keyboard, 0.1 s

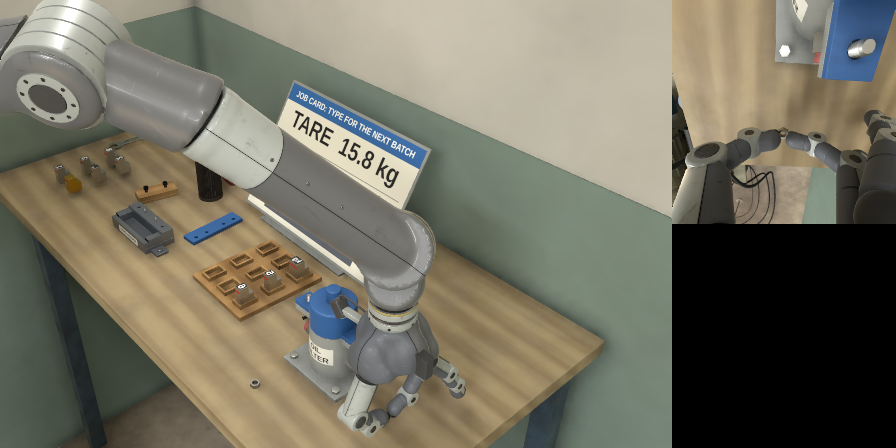R 70 781 700, 0 100 0, 75 0 66, 5, tips 0 -16 158, 30 109 169, 0 12 160, -30 108 170. Base. Camera 818, 0 56 83, 100 0 0

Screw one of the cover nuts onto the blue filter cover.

> a3 r13 w8 q2 x5 thumb 0 1 0 index 0 -3 2 ring 0 -3 1
